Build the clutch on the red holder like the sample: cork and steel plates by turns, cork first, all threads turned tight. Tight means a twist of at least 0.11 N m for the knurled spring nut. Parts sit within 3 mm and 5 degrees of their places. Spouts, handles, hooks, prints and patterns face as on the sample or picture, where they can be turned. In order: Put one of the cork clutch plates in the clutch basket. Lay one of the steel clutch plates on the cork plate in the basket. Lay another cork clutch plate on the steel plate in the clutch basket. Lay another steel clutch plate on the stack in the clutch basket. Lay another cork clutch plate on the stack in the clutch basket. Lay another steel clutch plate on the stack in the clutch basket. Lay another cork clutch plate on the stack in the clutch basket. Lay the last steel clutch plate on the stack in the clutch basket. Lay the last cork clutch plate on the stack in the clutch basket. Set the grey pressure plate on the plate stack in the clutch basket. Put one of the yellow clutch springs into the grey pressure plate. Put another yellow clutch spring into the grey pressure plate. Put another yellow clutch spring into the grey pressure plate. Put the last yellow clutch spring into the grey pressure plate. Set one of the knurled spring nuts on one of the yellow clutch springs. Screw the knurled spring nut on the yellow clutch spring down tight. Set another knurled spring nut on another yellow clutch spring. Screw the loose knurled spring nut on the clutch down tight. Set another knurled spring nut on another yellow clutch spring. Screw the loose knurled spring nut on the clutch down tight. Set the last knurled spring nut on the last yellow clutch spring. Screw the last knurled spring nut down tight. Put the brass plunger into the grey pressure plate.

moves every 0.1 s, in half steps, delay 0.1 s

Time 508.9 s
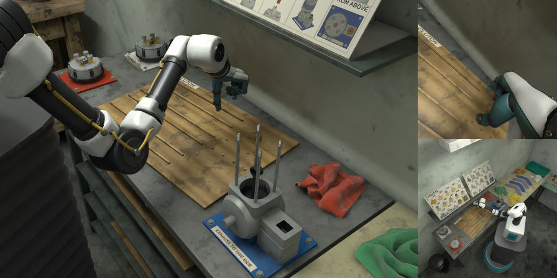C538 R518659497500600499557500582031t514516625i515580626m506543575r490540566l479539559e460636417

R566524466502466501500t500498500i500498500m500500499
R566534466501468498500t501504499i501494499m500500498r500500499l500500499
R557534472501472498500i500496500m500501500r500500501l500499500
R546528476501478498500l500500501
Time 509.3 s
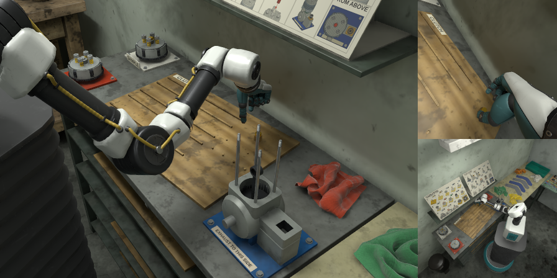C538 R531665491500600500539500592025t515518625i515574625m506543574r490540565l479539559e469631410

R532518483502484501500i500499500m500500501r500500501l500500501
R518510488500490500500t500506500i500493499m500500498r500501498l500501499
R506502495t500501500i500497499m500499500r500500499l500500499
Rt500504499i500494499m500500499r500500499l500500499
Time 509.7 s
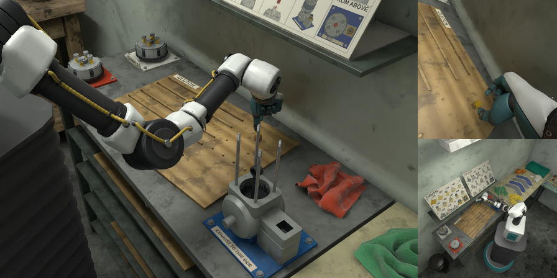C538 R537669488500600500529500596018t515524624i515569625m506544573r490540565l479539559e474626409

Rt500498500i500503500m500500501r500500501l500500501
hold
R497500500
R496514502
R496526502500498500500
